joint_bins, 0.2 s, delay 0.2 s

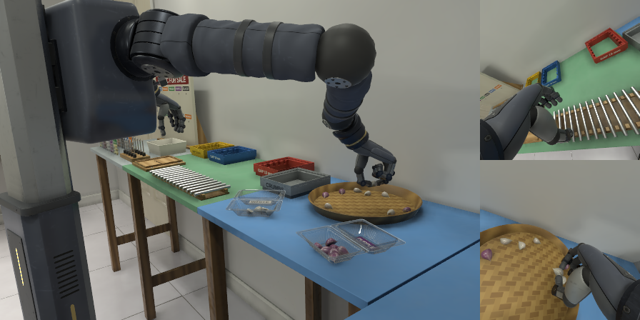R joints 66 75 -92 104 36 -62 90, 510 -459 60, 0 0 -100, 77 -64 1, 4, tips 17 32 107, 18 59 107, 6 43 64, -10 41 58, -21 41 53. L joints 80 69 -88 142 45 -78 78, 420 220 185, 0 0 -100, -100 0 0, 60, tips 15 -10 124, 21 -84 125, 4 -84 125, -12 -85 122, -27 -87 109. Torso joints 698. Camera -387 -807 352, 73 65 -22, 66 -75 -5

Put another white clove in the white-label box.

125 135 126 141 124 143 110 0 128 128 128 128 128 128 128 128 128 128 128 128 128 128 128 128 128 128 128 128 128 128 158 128 128 128 128 128 128 128 128 128 128 128 128 128 128 128 128
